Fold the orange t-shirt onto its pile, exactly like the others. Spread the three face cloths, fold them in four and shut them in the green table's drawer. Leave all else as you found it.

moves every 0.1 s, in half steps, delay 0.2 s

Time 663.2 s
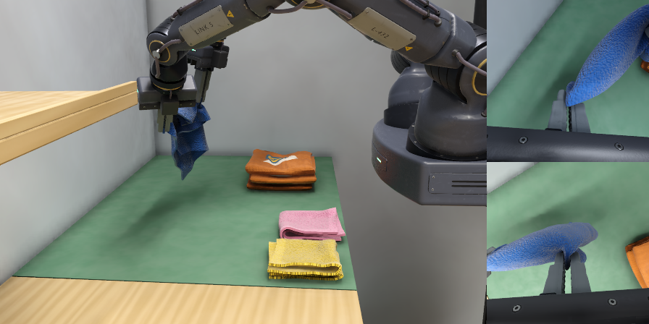C515 R471539546476597507549505587007e540465595 L455549520480579558595501532003e523479437

R503504501503498503500 L504468488488496496500
R503504501503496503500 L504468490488496496500
R504504500502496506500 L503470490488494496500
R503504501 L504472494490494496500
R503504501502498504500 L504476494490494496500
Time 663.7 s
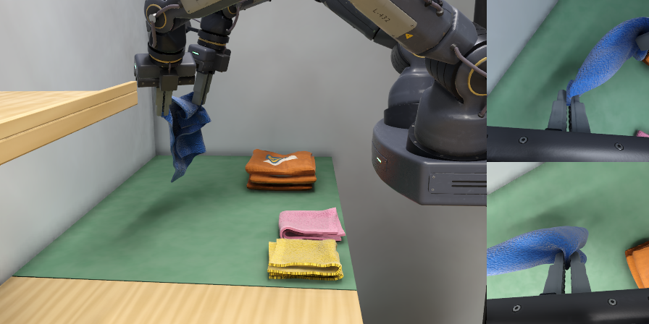C515 R471541546473596509546505588007e541464595 L455540516482586547593500536003e526471442

R503504501 L501480493490494497500
R505502502503498503500 L502484495493494499500
R505502502503498503503 L501488493495494498500
R506502504 L503490492495494498500
R505502507501498502512 L501490493497494497500
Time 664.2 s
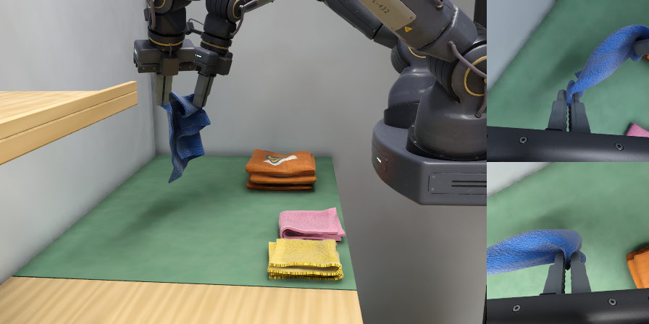C515 R472542546469595510545505589007e541464595 L455536515482590539592501540003e528466446

R505502507 L502490495497496497500
R505502507503498501521 L501492493497496499500
R506502504 L503494497497496499500
R505500502501498502504 L504496498497496499500
R505500502 L502496499497496499500
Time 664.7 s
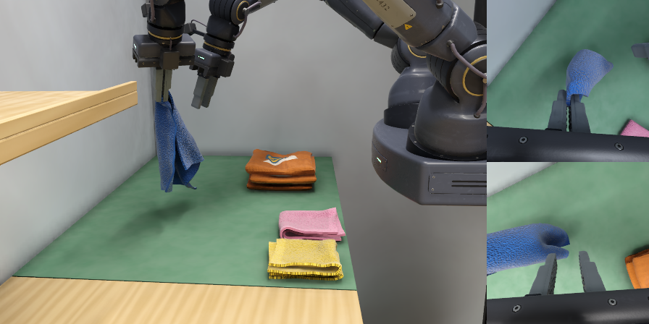C515 R472543547468594510543505590028e542463596 L455534513483592535590500544003e528464448

L502496499
R503498501
hold
R503498501
hold
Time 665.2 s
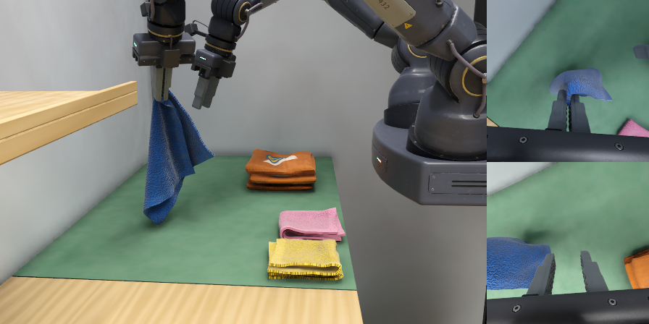C515 R473543548467594510542505590032e543463597 L455533513483593533589500546003e528464449

hold
hold
R509502496502496504500 L503494497497494499500
R519508492502492506500 L503492492497488497500
R527512491506490509500 L503488490495482498500
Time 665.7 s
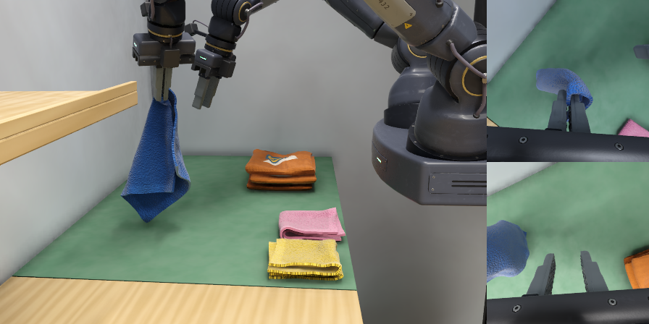C515 R473543548467594510542505590032e543463597 L455533513483593533589500546003e528464449

R529514491506490510500 L502486488495480498500
R530516488506488510500 L504484488494480496500
R533516486506486510500 L503484486494478496500
R536516488505486511500 L501484487494476496500
R536518488505486511500 L502484484493476494500
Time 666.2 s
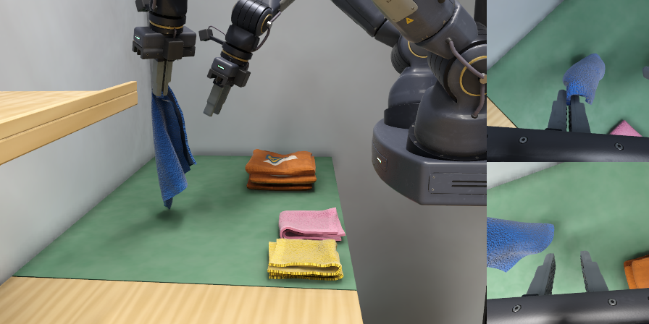C515 R479547545458590511532504595032e545460596 L456530510481595526580500560003e530461451

R533518485507486512500 L503486486493476494500
R532518483507484512497 L501486487494474496500
R531516485505486511500 L502486488496474495500
R529514486504488509500 L503488490496476495500
R524514484504488509500 L504492494497476497500
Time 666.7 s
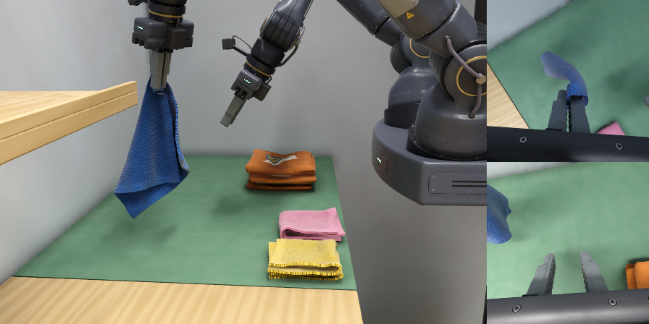C515 R488552541447584509519501598032e546457593 L455527506481597516564500577003e532458455

R521514483504488509500 L502494495497476499500
R518512482504490509500 L502494495499476498500
R515510479501490508500 L503494497499476498500
R515508474501490508500 L503496497499474498500
R515510472499490509500 L503496497499472498500
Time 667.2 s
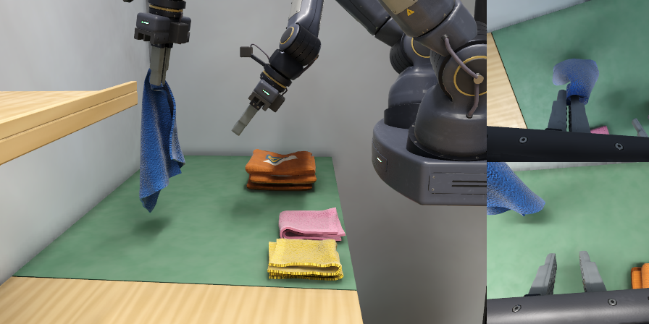C515 R493556536439579506509499600029e545457590 L456525505481598510546500589003e533456458

R513510469499490509500 L503496497499472498500e497502508
R512510467499488509500 L503496497499472498500
R512508467501490508500 L503498497499472498500
R511508468501490508500 L504496498500472500500
R510508466499490507500 L502496499500474500500
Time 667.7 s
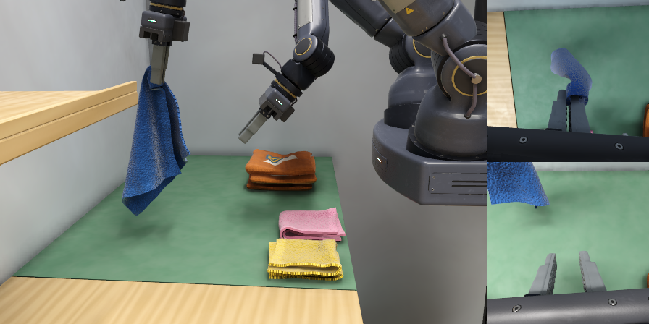C515 R496559528433574499499500600029e541460585 L456525504481598504522500598003e533455460

R509508468499490507500 L501496497499474498500
R510506470499492507500e482520483 L502496499499476498500
R508506473499492507500 L504496498499478498500
R507506475500494504500 L504498498500480500500
R506504478500494504500 L503498501500484500500
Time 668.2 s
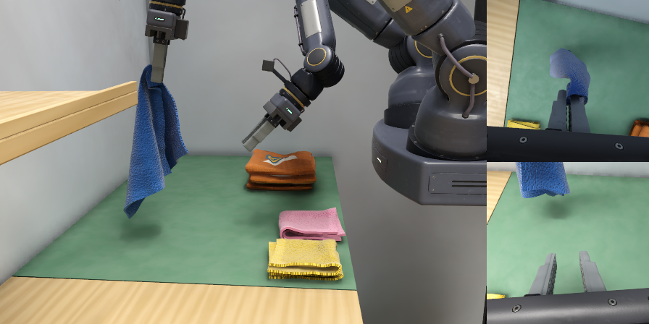C515 R498561520429570493490500600029e537464579 L456524503481598499498500600003e533455463

R506502483500494504500 L502498499500486500500
R504502488 L502498499499490498500
L504498500500494500500
hold
hold
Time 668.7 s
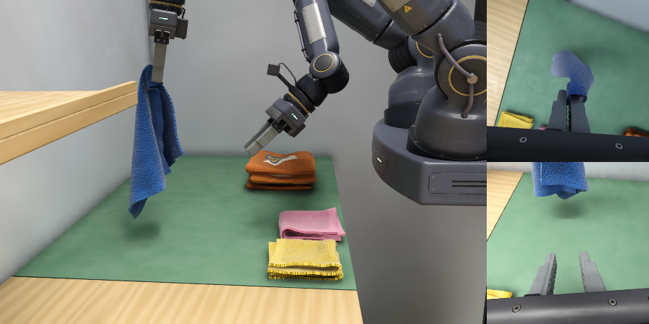C515 R499562515427567490486500599029e534467575 L456524503483598497486501599003e533455465

hold
hold
hold
hold
hold
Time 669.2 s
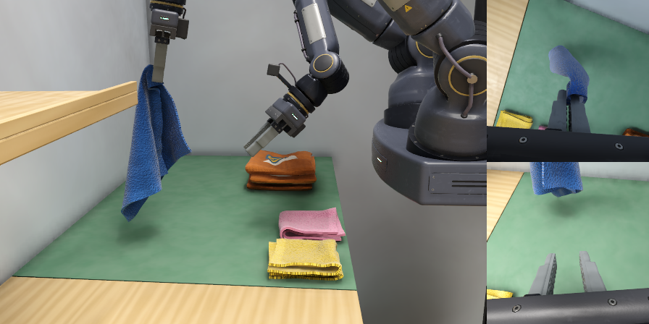C515 R499562515427567490486500599029e534467575 L456524503482598497486500599003e534454465

hold
hold
hold
hold
L502498499
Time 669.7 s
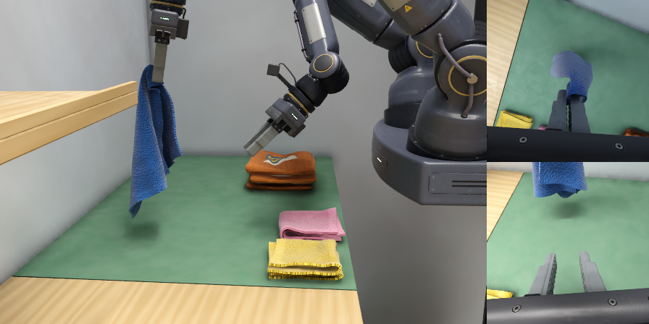C515 R499562515427567490486500599029e534467575 L456524503482598497486500599003e533454465

hold
hold
hold
hold
hold
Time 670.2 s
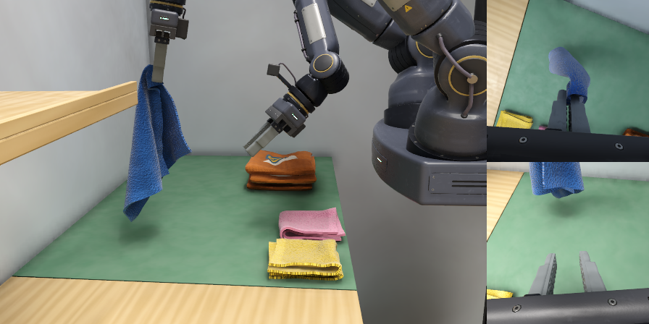C515 R499562515427567490486500599029e534467575 L456524503482598497486500599003e533454465

hold
hold
hold
hold
hold
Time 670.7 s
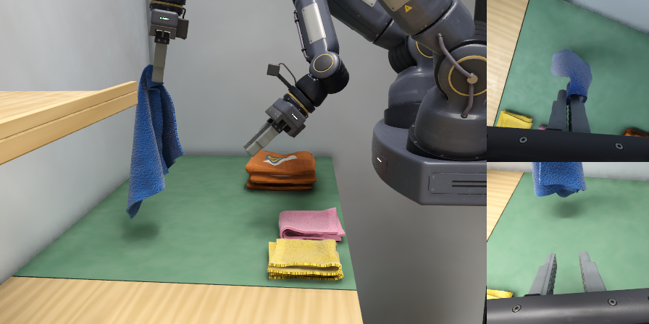C515 R499562515427567490486500599029e534467575 L456524503482598497486500599003e533454465

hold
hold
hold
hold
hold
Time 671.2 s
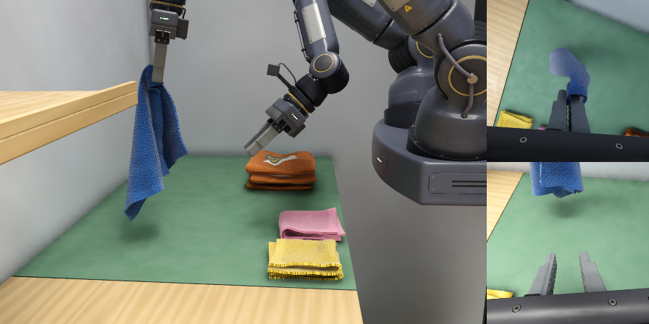C515 R499562515427567490486500599029e534467575 L456524503482598497486500599003e533454465

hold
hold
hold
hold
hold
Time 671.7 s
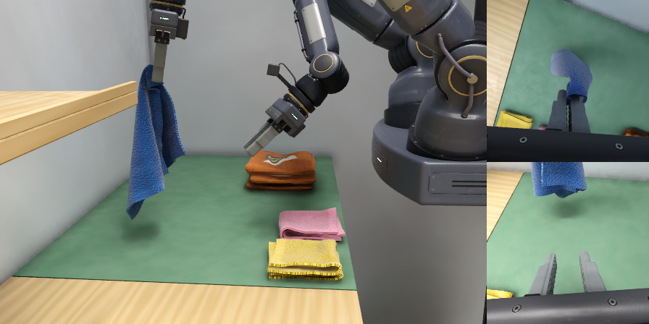C515 R499562515427567490486500599029e534467575 L456524503482598497486500599003e533454465

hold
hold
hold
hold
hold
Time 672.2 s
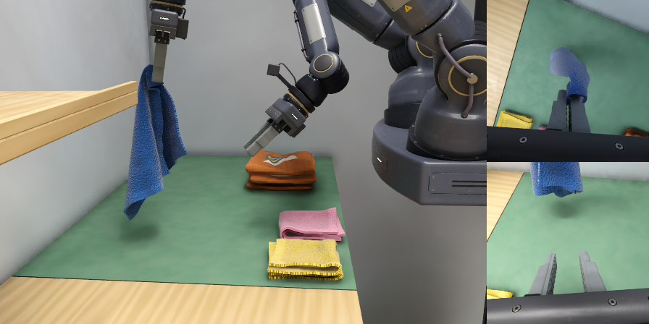C515 R499562515427567490486500599029e534467575 L456524503482598497486500599003e533454465

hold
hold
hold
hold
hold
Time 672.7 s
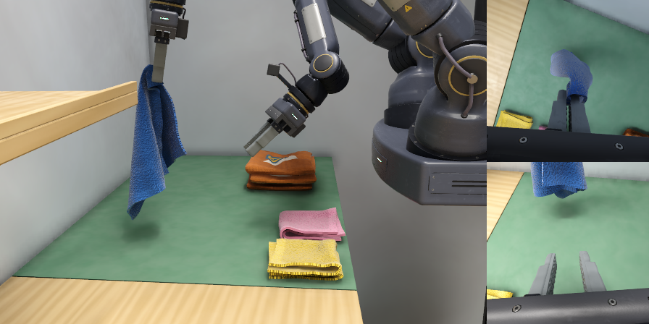C515 R499562515427567490486500599029e534467575 L456524503482598497486500599003e533454465

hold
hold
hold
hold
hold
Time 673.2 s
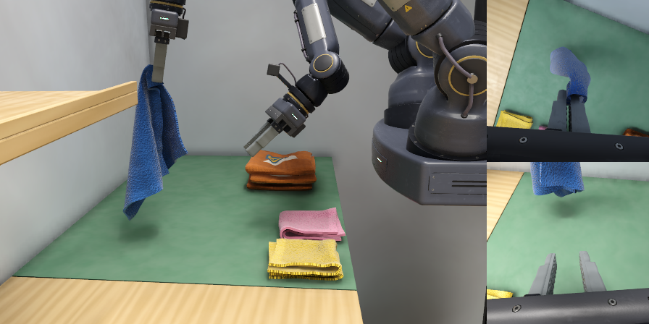C515 R499562515427567490486500599029e534467575 L456524503482598497486500599003e533454465

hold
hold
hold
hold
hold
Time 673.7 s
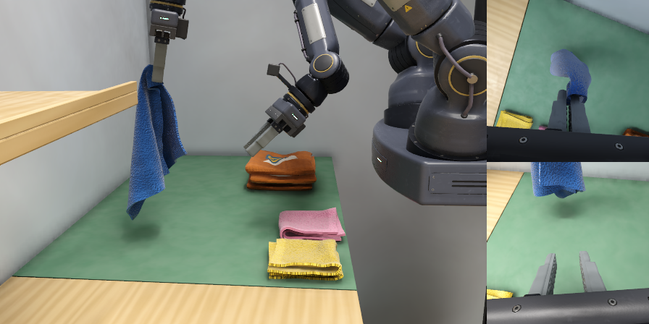C515 R499562515427567490486500599029e534467575 L456524503482598497486500599003e533454465

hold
R498498501 L503498501502496499500
R496496500499502503500 L503498501502492499500
R492494497499506503500 L502498499502488499500
R491492495500506500500 L503498501503488501500
